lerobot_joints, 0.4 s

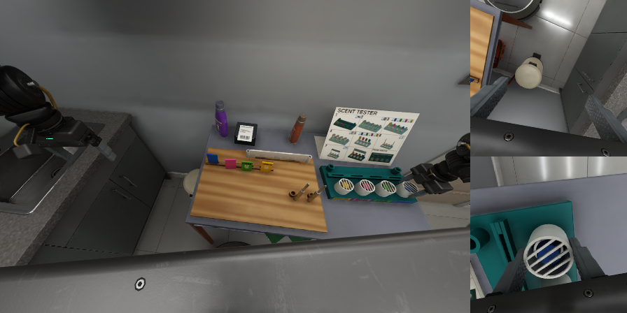R joints 61 71 -90 38 -65 16 -27, 344 -781 69, 0 0 -100, -100 5 0, 57. L joints 135 56 -130 125 -76 19 150, 414 395 337, 0 0 -100, 4 100 0, 110. Torso joints 886. Base. Camera 122 -5 711, 57 -4 -82, -8 -100 0
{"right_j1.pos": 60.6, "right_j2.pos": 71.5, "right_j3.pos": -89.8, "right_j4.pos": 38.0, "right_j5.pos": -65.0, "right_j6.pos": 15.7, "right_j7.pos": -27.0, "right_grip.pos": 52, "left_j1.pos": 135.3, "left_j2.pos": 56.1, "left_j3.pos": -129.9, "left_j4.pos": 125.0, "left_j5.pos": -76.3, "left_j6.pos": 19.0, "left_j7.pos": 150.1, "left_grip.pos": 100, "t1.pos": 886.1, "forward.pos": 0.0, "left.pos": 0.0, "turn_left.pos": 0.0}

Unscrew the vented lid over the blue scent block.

{"right_j1.pos": 67.1, "right_j2.pos": 72.2, "right_j3.pos": -103.4, "right_j4.pos": 41.8, "right_j5.pos": -59.9, "right_j6.pos": 20.5, "right_j7.pos": -78.3, "right_grip.pos": 43, "left_j1.pos": 135.3, "left_j2.pos": 56.0, "left_j3.pos": -129.9, "left_j4.pos": 125.0, "left_j5.pos": -76.3, "left_j6.pos": 19.0, "left_j7.pos": 150.2, "left_grip.pos": 100, "t1.pos": 886.0, "forward.pos": 0.0, "left.pos": 0.0, "turn_left.pos": 0.0}
